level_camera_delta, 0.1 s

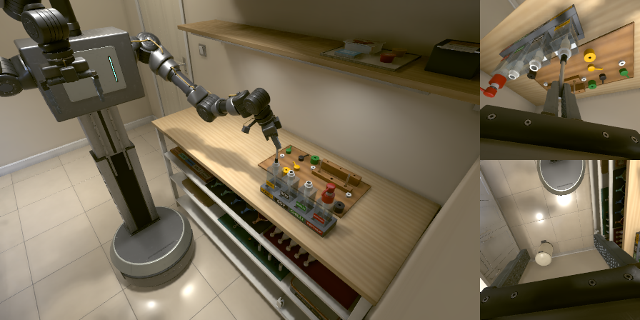R -489 309 695, 0 100 0, 75 0 66, 110. L 140 559 818, 42 91 0, 0 0 100, 7. Base. Camera 819, -1 61 79, 100 2 0

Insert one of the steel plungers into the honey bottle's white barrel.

L500505500500500500494 B500500500
